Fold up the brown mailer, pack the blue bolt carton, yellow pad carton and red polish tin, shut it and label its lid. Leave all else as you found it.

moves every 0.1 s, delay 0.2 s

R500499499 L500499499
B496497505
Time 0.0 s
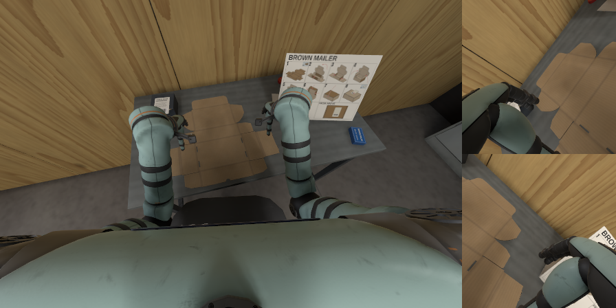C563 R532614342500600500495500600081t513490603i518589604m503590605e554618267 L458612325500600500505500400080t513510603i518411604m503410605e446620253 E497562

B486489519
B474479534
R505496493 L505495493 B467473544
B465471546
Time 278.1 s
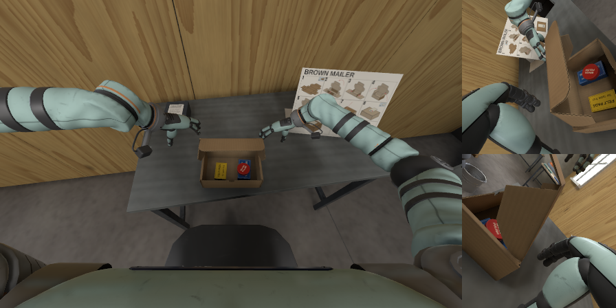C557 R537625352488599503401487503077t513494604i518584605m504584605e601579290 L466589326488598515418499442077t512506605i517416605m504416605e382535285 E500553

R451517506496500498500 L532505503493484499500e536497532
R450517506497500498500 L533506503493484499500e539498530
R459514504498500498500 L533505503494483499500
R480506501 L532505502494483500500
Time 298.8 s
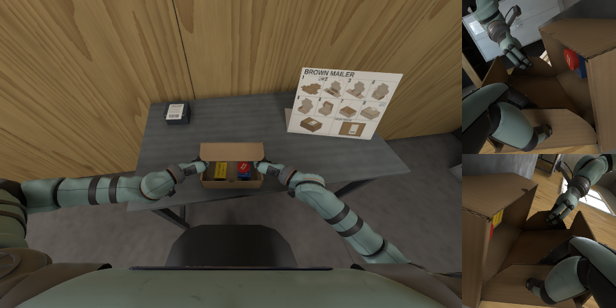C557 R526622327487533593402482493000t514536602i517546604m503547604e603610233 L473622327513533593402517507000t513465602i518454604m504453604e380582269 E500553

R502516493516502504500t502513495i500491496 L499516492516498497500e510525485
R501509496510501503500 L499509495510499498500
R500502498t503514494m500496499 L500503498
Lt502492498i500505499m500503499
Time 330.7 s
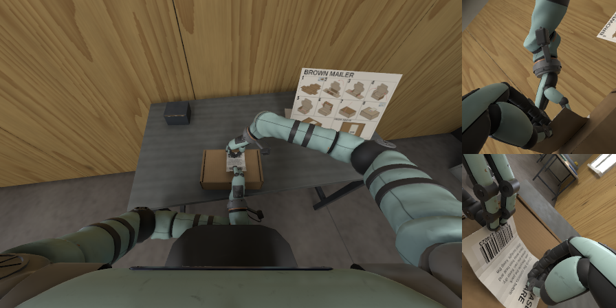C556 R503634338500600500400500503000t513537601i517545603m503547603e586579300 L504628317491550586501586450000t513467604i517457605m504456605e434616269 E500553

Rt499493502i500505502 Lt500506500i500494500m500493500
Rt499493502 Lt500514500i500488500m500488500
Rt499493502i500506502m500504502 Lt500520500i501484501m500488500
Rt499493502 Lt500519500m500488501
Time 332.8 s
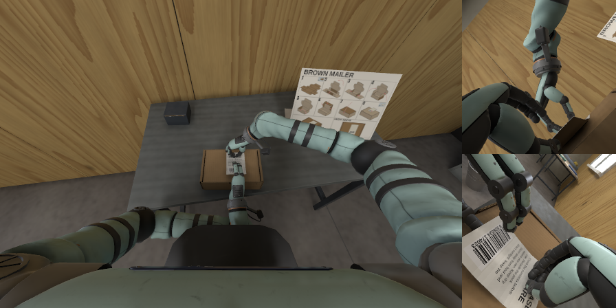C556 R503634338500600500400500503001t513533602i517546603m504548603e586579300 L504628317491550586501586450034t513484604i518438606m504437606e433616269 E500553

L500498494
L500498494
L500499494
L499499494
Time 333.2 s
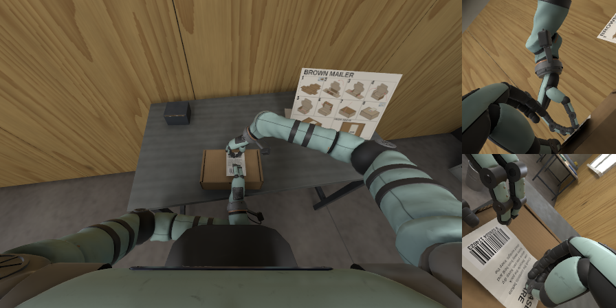C556 R503634338500600500400500503001t513533602i518546603m504548603e586579300 L504627314491550586500586450034t513484604i518438606m504437606e433617268 E500553

L499498494
L500498495
L500498495
L499498496
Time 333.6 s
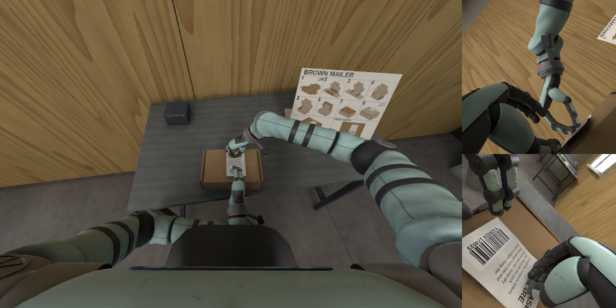C556 R503634338500600500400500503001t513533602i518546603m504548603e586579300 L504627312491550586500586450034t513484604i518438606m504437606e433618266 E500553

hold
hold
R501504496 L500494486t500502500i500497500m500498500e502502496
R501504493 L501489471t500508500i500492500m500492500e502505489
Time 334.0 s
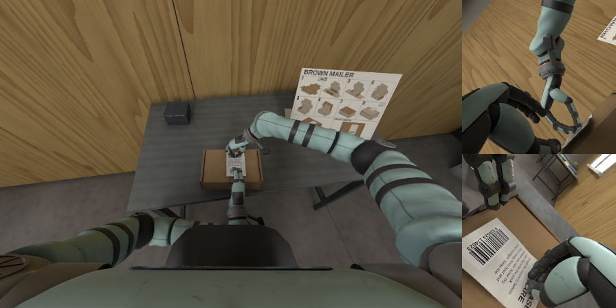C556 R503634338500600500400500503002t513533602i518546603m504548603e586579300 L504627311491550586500586450034t513484604i518438606m504437606e433618266 E500553

R501504489 L501487466t500513500i500487500m500487500e503507484
R501504484 L501487468t500517500i500484500m500484500e504506484
R501504482 L500492481501499500500t500515500i500483499m500483499
R501504483i500503501 L500497494t500514499i500487499m500485500
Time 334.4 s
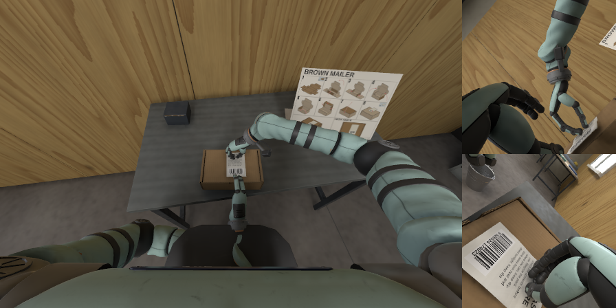C557 R504633334500600501400500503007t511530603i518549604m504550604e588579298 L504622297491551586501586449058t513496605i518425606m504425606e434620259 E500553

R501504489t501499501i500501501m500499501 Lt500509499i500492499
Lt500505499m500496500
hold
Li500499500
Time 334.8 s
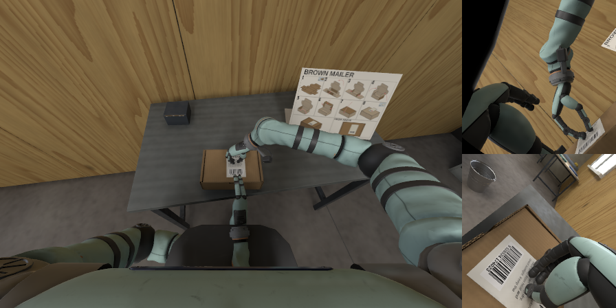C557 R504633330499600501400499503007t511530603i518549605m504550605e590579297 L504621296490550586501587450080t513510603i518412605m504410606e435621258 E500553

hold
hold
Rt502498501
Ri500502501 L500499499
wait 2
R501505491 L478507500495506501500
R501505485i500502500 L456515501490512502500
R500505482 L448516502489514503500e430475519
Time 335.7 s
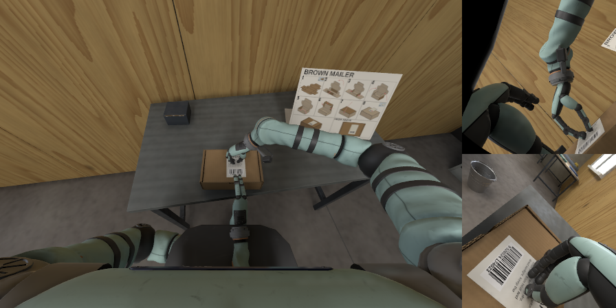C557 R504633330499600501400499503006t511530604i517549605m504549605e590579297 L503622296492551586500586449080t513510603i518411604m504411606e429620259 E500553

R500505482m500502501 L448516502489514503500e433465521
R500505482 L448514502489513503500e437456520
R501505481 L449510502489513503500e441447518
R501504481 L450505502489513503500e446438517
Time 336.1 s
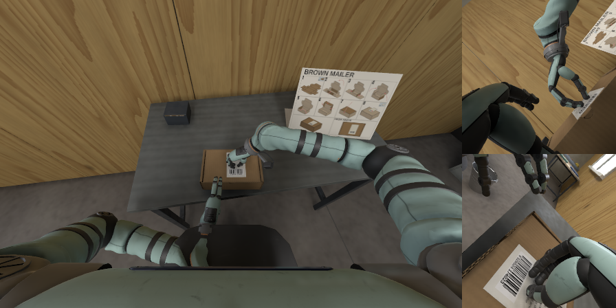C557 R504634324500600501400500503007t508530603i517550605m504549605e593580295 L481630297507565576484576437080t513510603i518411604m504410606e400605268 E500553

R501502483t505498501 L450499502489513503500e452429514
R501491489t505489503i501510503m500511503 L449493503489514503500e458419508
R502478494t502475503i501523503m500524503 L449488503489514503500e461414492
R506473496t501464499i500535499m500535500 L450483504489514503500e464415468
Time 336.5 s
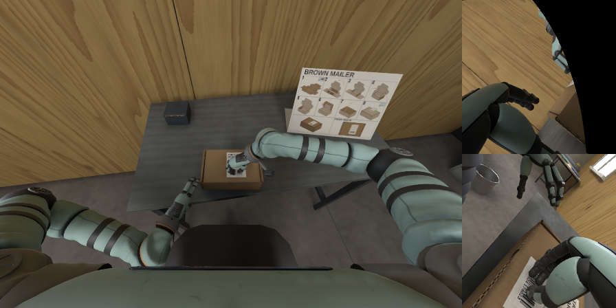C557 R504633317500600501400500503009t510529604i517551605m504550605e595580294 L459632297518577561467563430080t513510603i518411604m504410606e378574273 E500553

R511475496500501501500t501471497m500527499 L451479503488514503500e472420450
R521481493501507504500i500517496m500517497 L451478502489514503500e483431441
R532489490502512506500m500508498 L454480502490513503500
R540495488503515507500t500497499 L471488500493508503500
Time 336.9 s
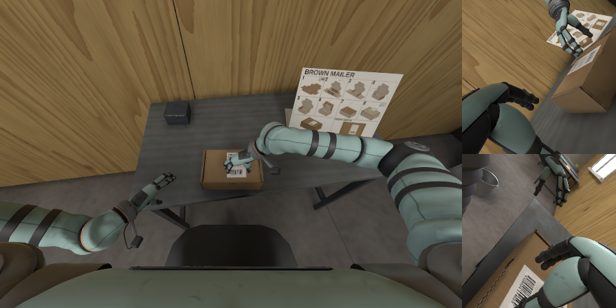C557 R508623315499600501400499505078t512494605i518585606m503584607e603574291 L438625298526587542450550429080t513510603i518411604m504410606e366539253 E500553

R544499487504516508500i500501500 L490497500
R545500487503515508500 L499499501499501500500
R545500487503515507500
R544500487504516507500
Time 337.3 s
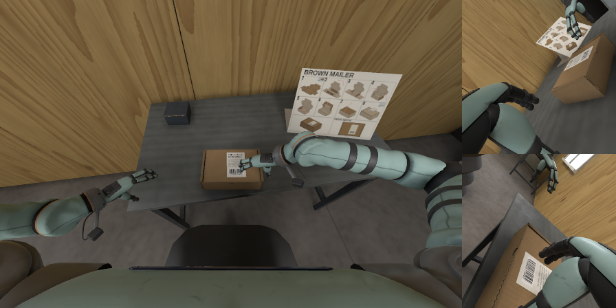C556 R524621311488599508405486527081t513490603i518590604m503590605e621571272 L427621299527591532441542431080t513510603i518411604m504410606e365532246 E500553

R544500486504516507500
R545500486504516508500
R545500486504516508500 L500499499
R545500486503515507500
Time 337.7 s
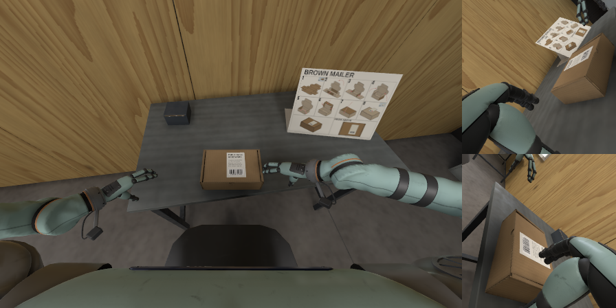C557 R544621306480597517416474548081t513489603i518589604m503590605e632561248 L427621299528591532441542431080t513510603i518411604m504410606e365532246 E500553

R544501486503515507500
R544501487504516507500
R542500487504515507500
R527500491503510504500
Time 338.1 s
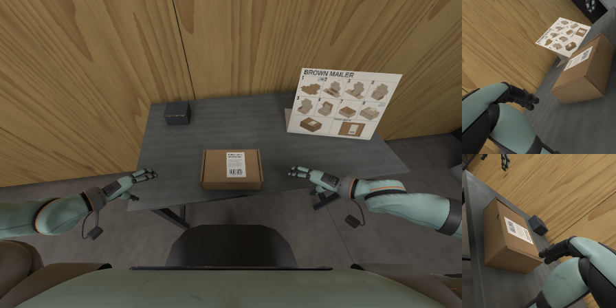C556 R562621300474593527433463564081t513489603i518589604m503590605e634553226 L427621299528591532441542431080t513510603i518411604m504410606e365532246 E500553

R510501497
R503500501
hold
R500499500
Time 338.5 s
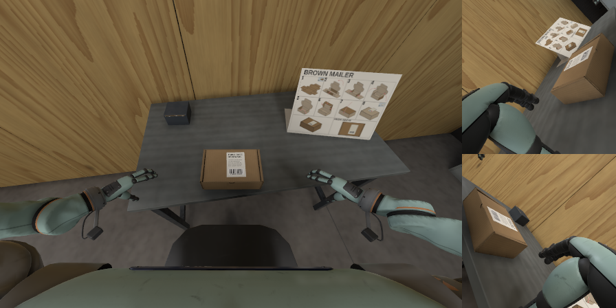C556 R572621298472590533443457570081t513489603i518589604m503590605e633552218 L427621299528591532441542431080t513510603i518411604m504410606e365532247 E500553

R500499499
hold
hold
hold
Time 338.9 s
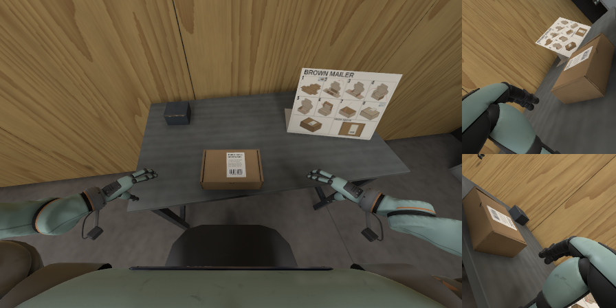C556 R572621298473590533443457570081t513489603i518589604m503590605e633552218 L427621299528591532441542431080t513510603i518411604m504410606e365532246 E500553

hold
hold
hold
hold
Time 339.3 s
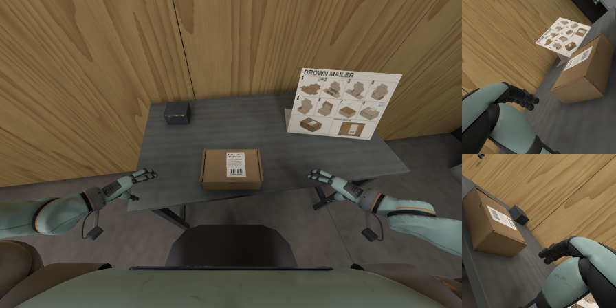C556 R572621298473590533443457570081t513489603i518589604m503590605e633552218 L427621299528591532441542431080t513510603i518411604m504410606e365532246 E500553

hold
hold
hold
hold
